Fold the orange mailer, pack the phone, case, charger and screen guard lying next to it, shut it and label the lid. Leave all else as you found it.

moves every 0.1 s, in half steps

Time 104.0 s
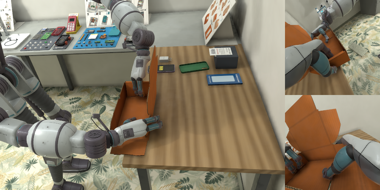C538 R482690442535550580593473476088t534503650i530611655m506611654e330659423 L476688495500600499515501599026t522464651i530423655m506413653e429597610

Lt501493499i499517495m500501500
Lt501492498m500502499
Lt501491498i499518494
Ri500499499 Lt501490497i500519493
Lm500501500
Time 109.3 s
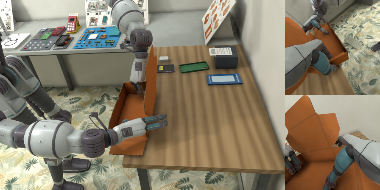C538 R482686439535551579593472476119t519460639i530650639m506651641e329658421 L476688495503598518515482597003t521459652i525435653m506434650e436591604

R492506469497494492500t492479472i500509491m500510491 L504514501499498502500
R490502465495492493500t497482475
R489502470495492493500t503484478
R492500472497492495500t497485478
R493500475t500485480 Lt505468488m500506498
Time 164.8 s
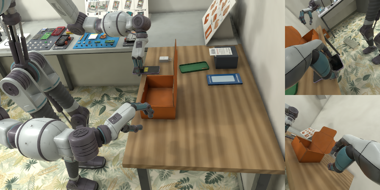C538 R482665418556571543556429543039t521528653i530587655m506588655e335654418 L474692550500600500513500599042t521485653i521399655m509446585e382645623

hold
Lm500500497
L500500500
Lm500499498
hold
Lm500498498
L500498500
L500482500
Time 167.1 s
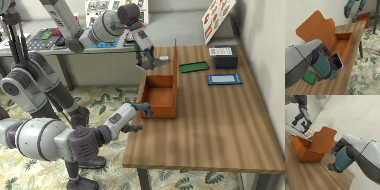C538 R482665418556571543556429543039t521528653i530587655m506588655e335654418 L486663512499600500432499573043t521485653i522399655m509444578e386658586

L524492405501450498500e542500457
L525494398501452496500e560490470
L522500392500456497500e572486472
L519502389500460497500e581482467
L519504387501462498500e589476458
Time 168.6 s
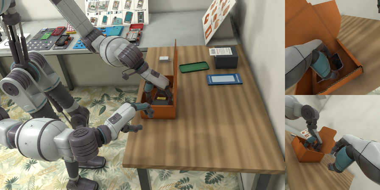C538 R482665418556571543556429543039t521528653i530587655m506588655e335654418 L499688469500600500403500523043t522485653i522399655m509444578e413652572

Le497500500
hold
hold
hold
hold
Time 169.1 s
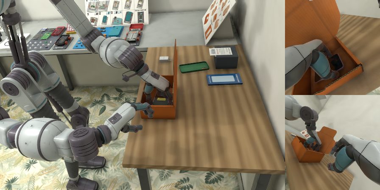C538 R482665418556571543556429543039t521528653i530587655m506588655e335654418 L499690469500600500403500523043t522485653i522399655m509444578e412652573

Lt501483498i501516498
Lt500494500i500506500
L500500500t500501500i500499500
hold
Lt500501500
Li501500500
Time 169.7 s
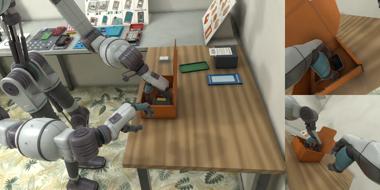C538 R482665418556571543556429543039t521528653i530587655m506588655e335654418 L499690469500600500403500523046t522487653i521397655m509444578e412652573

Lt500503500i500498500
Lm500501506
Lm500503509
Lm500501510
Lm500500507
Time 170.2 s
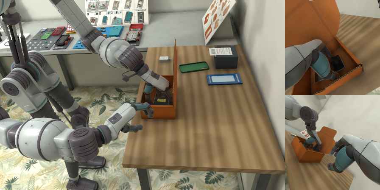C538 R482665418556571543556429543039t521528653i530587655m506588655e335654418 L499690469500600500403500523049t522490653i522395655m509446587e412652573

Lm500499505
Lm500500504
hold
L500496500
L500480500
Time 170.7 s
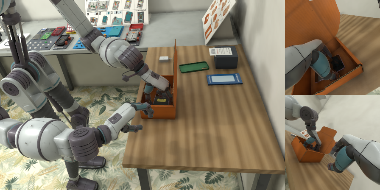C538 R482665418556571543556429543039t521528653i530587655m506588655e335654418 L499690469500600500403500523049t522490653i522395655m509446593e412652573

L500460500
L501432498
L497412500e528490492
L476404503e520492496
L457418507e506498500
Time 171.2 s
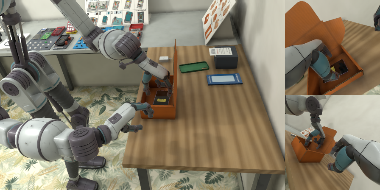C538 R482665418556571543556429543039t521528653i530587655m506588655e335654418 L497672470500600499403501523049t522490653i521395655m509446593e416651572

L464448505e498500499
L483480504
hold
hold
hold
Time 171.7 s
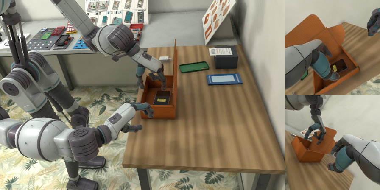C538 R482665418556571543556429543039t521528653i530587655m506588655e335654418 L493666470500600499403500523049t522490653i521395655m509446593e416651572

hold
L503500548500514500500t500502500i500498500
L510500596500530500500t500505500i500494500
L515500629500540500500t500508500i500491500e501468654
L512500630500542500500t500510500i500489500e501456657
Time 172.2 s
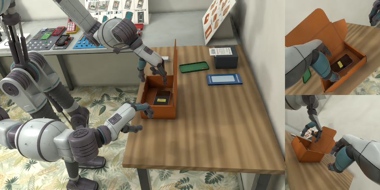C538 R482665418556570544556429543039t521528653i530587655m506588655e335654418 L494666485501600500408500539056t522494653i521389655m509446593e416648590

L512502627499540502500t500511500i500489500e497446656
L512502624499540502500t499511500i500491500
L512500624499540502500t500509499i500493499
L510500625499542502500i500496499
L513500628499542502500
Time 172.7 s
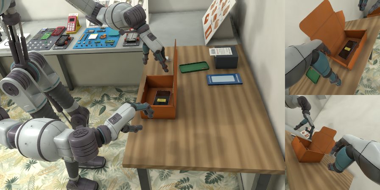C538 R482665418556570544556429543039t521528653i530587655m506588655e335654418 L497666516501600501427500569079t522510653i521375654m509446593e414632626

L520502626499542502500
L535506615500544503500
L555510601499544504500
L585514573497544503500
L607520545499542502500
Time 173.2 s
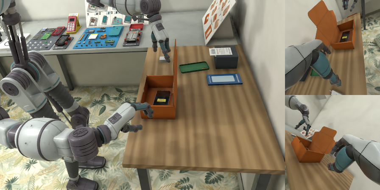C538 R482665418556570543556429543039t521528653i530587655m506588655e335654418 L508668543500600500458500591080t522511653i521374654m509446593e418614644

L619524516500538500500
L620524499500534500500
L621524491500532500500
L613522489503528500500
L573514492503518500500
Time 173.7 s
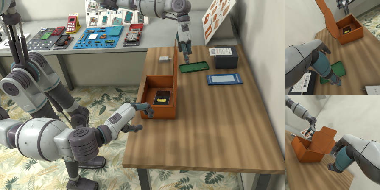C538 R482665418556571543556429543039t521528653i530587655m506588655e335654418 L538674544499600499487501599080t522511653i521374654m509446593e441614623

L530504496
hold
hold
hold
hold
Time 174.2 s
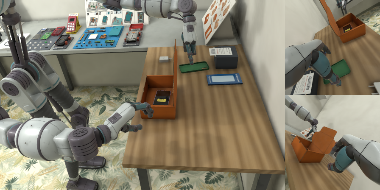C538 R481665418556570543556429543039t521528653i530587655m506588655e335654418 L542674544500600500490500599080t522511653i521374654m509446593e445613619

hold
hold
hold
hold
hold
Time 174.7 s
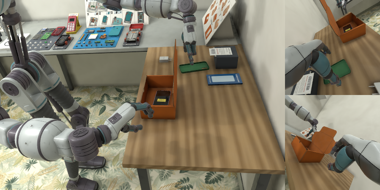C538 R482665418556571543556429543039t521528653i530587655m506588655e335654418 L542675543500600500490500599080t522511653i521374654m509446593e445613620

hold
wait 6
L500534500t500496501i500504501
L500566500t500493501i500508501
L498576499t500490501i500510501
L502552501t500489500i500510500
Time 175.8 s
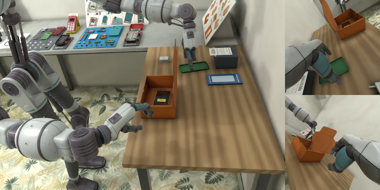C538 R482665418556571543556429543039t521528653i530587655m506588655e335654418 L542685543499600500490500599069t522504654i521382655m509446593e444617616

L502540501t499490500i500510500
L497538500t499490500i500510500
L498524499t500490500i500510500
Lt500490500i500510500
Lt500491500i500511500
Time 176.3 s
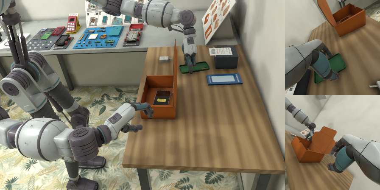C538 R482665418556570543556429543039t521528653i530587655m506588655e335654418 L542691543500600500490500599048t521490654i521396655m509446593e443619614

Lt500501500i500501500
Lt501499500i501503500m500500497
Lm500501496
Lt500496500i501504500
Lm500500496
Lm500500496
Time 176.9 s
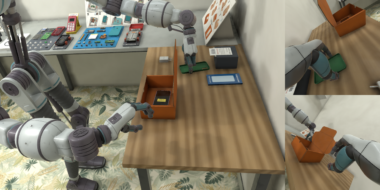C538 R482665418556571543556429543039t521528653i530587655m506588655e335654418 L542691543500600500490500599048t522490654i521397655m509446588e443619614

Lt499496500i500505500m500500496
Lm500500497
hold
hold
L468502504500504500500
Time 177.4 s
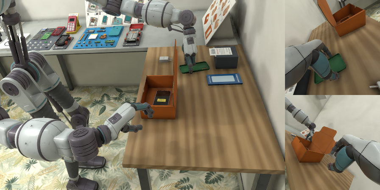C538 R482665418556570543556429543039t521528653i530587655m506588655e335654418 L542691543500600500490500599048t521490653i521397655m509446584e443619614

L435502505500506500500
L414502505500508500500t501495500m500499499
L412502503500508500500
L414502505500510500500
L417502505499510502500
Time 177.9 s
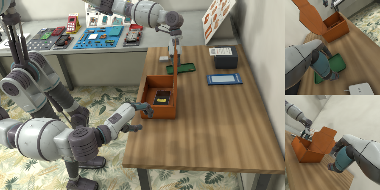C538 R482665418556570544556429543039t521528653i530587655m506588655e335654418 L521691544501600500497500600048t521490653i521397655m509445583e431621626

L417502505500508503500
L415502503500508503500e457492547
L414502505500508503500
L414502505499510502500
L414502502499510502500
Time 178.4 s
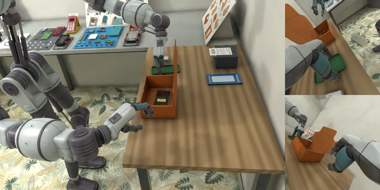C538 R482665418556570544556429543039t521528653i530587655m506588655e335654418 L500691545501600500504500600048t521490653i521397655m509445583e419620638

L415502503500508503500
L415502503500508503500
L418502503499508502500
L431502503500508500500
L446502504
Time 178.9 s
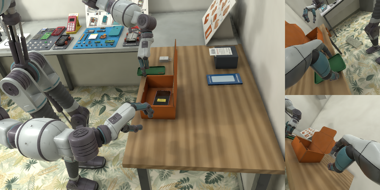C538 R482665418556570544556429543039t521528653i530587655m506588655e335654418 L481691546501600500511500599048t521490653i521397655m509445583e409617647

L456502502500504503500
L462502501500504503500
L475502502
L489500501500502500500
hold
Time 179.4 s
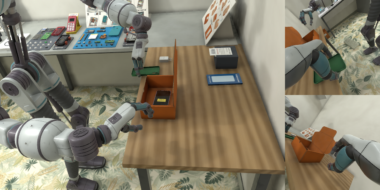C538 R482665418556570543556429543039t521528653i530587655m506588655e335654418 L474691546500600500513500599048t521490653i521397655m509445583e405615650

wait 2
Lt500498500i501502500
Lt499500500i499500500
Lt500501500i500499500
hold
Lt500501500i500499500
Lt500502500i500499500
Lt500505500i500495500
Lm500500501
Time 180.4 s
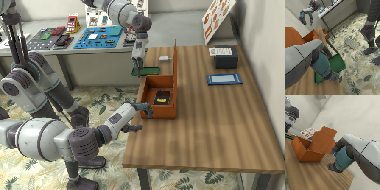C538 R482665418556571543556429543039t521528653i530587655m506588655e335654418 L474691546500600500513500599053t521493653i521394655m509445583e405615650

Lt500502500i500496500m500501505
Li500498500m500500507
Lm500500507
L500498500
Lm500500503
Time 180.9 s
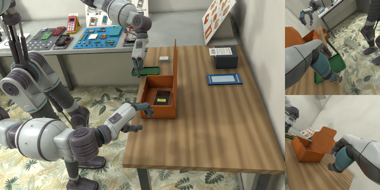C538 R482665418556571543556429543039t521528653i530587655m506588655e335654418 L474691546500600500513500599057t521495653i521390655m509446591e405615650

hold
L497500500
L494504500
L494506500
L497510500
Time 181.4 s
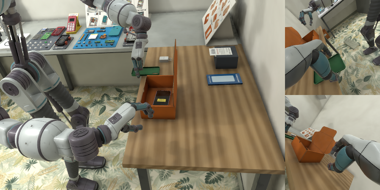C538 R482665418556571543556429543039t521528653i530587655m506588655e335654418 L473691546500600500513500599057t521495653i521390655m509446593e405615650

L500510500
hold
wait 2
Lt500499500
Lt500496500i500503500
Lt500492500i500507500
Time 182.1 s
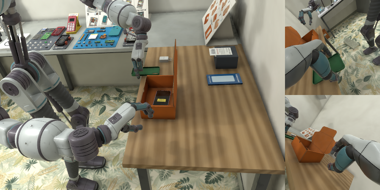C538 R482665418556571543556429543039t521528653i530587655m506588655e335654418 L473693546500600500513500599055t521494653i521391655m509446593e405616650

Lt500490500i500510500
Lt500489500i500510500
Lt501499500i501502500
Lt501491500i502509500m500500497
Lt501482499i502518499m500501496
Lt501479498i502520498
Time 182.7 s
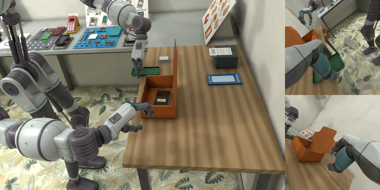C538 R482665418556571543556429543039t521528653i530587655m506588655e335654418 L473693546500600500513500599046t522488654i522397655m509446590e405616650

Lt501478498i502522498m500500496
Lt501478498m500500496
Lm500500496
Lm500500496
hold
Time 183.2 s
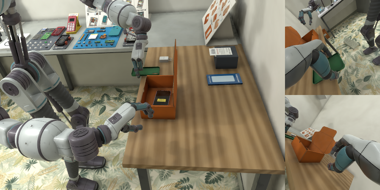C538 R482665418556571543556429543039t521528653i530587655m506588655e335654418 L473693546500600500513500599045t521488654i521397655m509446584e405616650

Lm500500496
hold
hold
L500480500m500499498
L500458500
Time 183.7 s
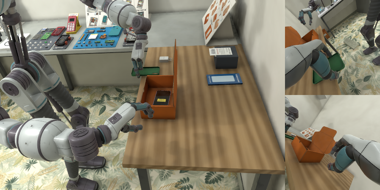C538 R482665418556571543556429543039t521528653i530587655m506588655e335654418 L473692546500600500513500599045t521488654i521397655m509446580e405615650

L500426500
L500406497500498500500
L506400481500486500500
L512412462499474502500
L517440443499462502500
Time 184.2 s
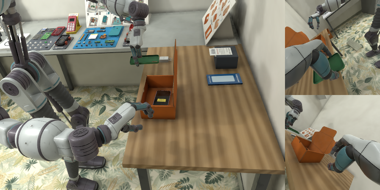C538 R482665418556570543556429543039t521528653i530587655m506588655e335654418 L474670543501600500504500600046t521488654i521397655m509445579e407609654

L524466433499454502500
L523484427500450500500
L525488426500450500500
L525490426498450499500
L525492426498450499500
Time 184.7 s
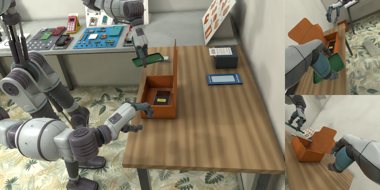C538 R482665418556571543556429543039t521528653i530587655m506588655e335654418 L481665525499600500463500593046t521488654i521397655m509445579e410620643

L523490427500450497500
L523490427501450498500
L523492422501450498500
L524494417501450498500
L522494411501450498500
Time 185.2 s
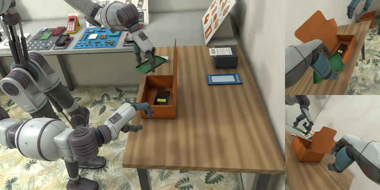C538 R482665418556571543556429543039t521528653i530587655m506588655e335654418 L487662506499600499427499568046t521487654i521397655m509445579e413637620

L523496403501450498500
L522500395503452497500
L521504391503456497500
L520506388503460497500
L521512394501464498500e530508377
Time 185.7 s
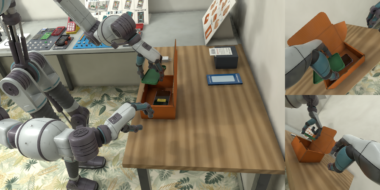C538 R482665418556571543556429543039t521528653i530587655m506588655e335654418 L492662481499600499406499534046t521487654i521397655m509445579e416649584

L531536421501476498500e539490431
L539562455503486497500e528490471
L529582485
L510582495
L500572500
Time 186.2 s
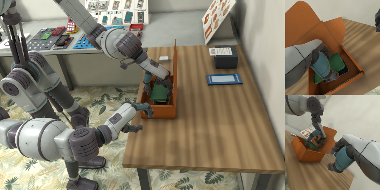C538 R482665418556571543556429543039t521528653i530587655m506588655e335654418 L499676470500600501402500522046t521487654i521397655m509445579e420649574

L497568500
L499558502
L499548502
L500528500
hold
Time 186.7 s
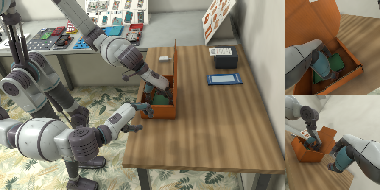C538 R482665418556571543556429543039t521528653i530587655m506588655e335654418 L499689470500600500403500522046t521488654i521397655m509445579e416651574

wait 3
Lt501489499i501511499
Lt499500500i500501500
Lt500501500i500499500
hold
Lt501500500i500499500
Lt500501500i500499500
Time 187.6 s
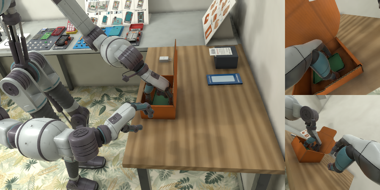C538 R482665418556571543556429543039t521528653i530587655m506588655e335654418 L499689469500600500403500522049t521490653i521395655m509445579e416651574

Lt500503500i500497500
Lt500504500i500497500
Lt500502500m500500502
Lm500501507
Lm500502509
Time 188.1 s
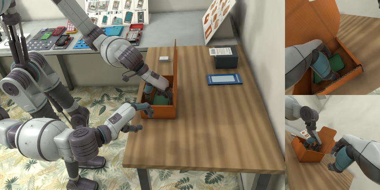C538 R482665418556571543556429543039t521528653i530587655m506588655e335654418 L499689469500600500403500522053t521493653i521392655m509446581e416651574

Lm500501509
Lm499499507
hold
L500490500e506496505
L500474500m500500501e512494505
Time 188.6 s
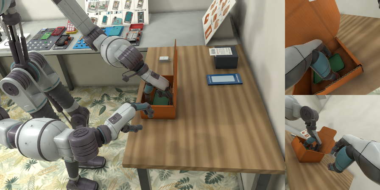C538 R482665418556571543556429543039t521528653i530587655m506588655e335654418 L499689469500600500403500523053t521493653i521392655m508446592e416651575

L500446500e517492502
L499422502e521490497
L487408502e518490497
L464410505e508496499
L458436506e499500502
